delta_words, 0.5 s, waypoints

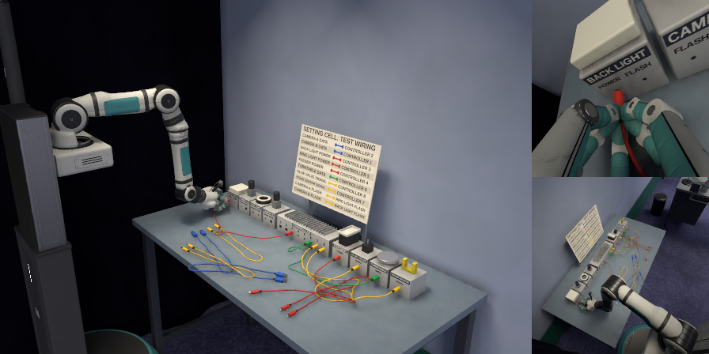R -201 893 2120, 56 46 69, -29 89 -36, 5, tips 0 -9 146, 9 -2 145, 6 9 146, -7 9 147, -9 -2 146. Base. Camera 1748, 0 34 94, 100 0 0

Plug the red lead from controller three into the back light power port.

R right 12 up 4 away 11 tipaway 0 close 5t500508496i488503493m491487491r510487491l513504492 B500500500
